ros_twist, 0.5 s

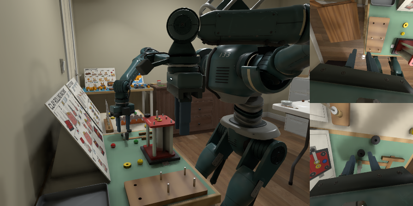R 512 -170 43, 0 0 -100, -94 -34 0, 38. L 454 371 227, 0 0 -100, -17 -99 0, 29. Base. Camera 633 746 372, -29 -93 -22, -95 30 -1

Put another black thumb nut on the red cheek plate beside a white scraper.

right_twist: {linear: {x: 0.002, y: 0.002, z: -0.050}, angular: {x: 0.00, y: 0.00, z: 0.00}}
right_gripper: {position: 0.038}
left_twist: {linear: {x: 0.000, y: 0.000, z: 0.000}, angular: {x: 0.00, y: 0.00, z: 0.00}}
left_gripper: {position: 0.029}
cmd_vel: {linear: {x: 0.000, y: 0.000}, angular: {z: 0.000}}
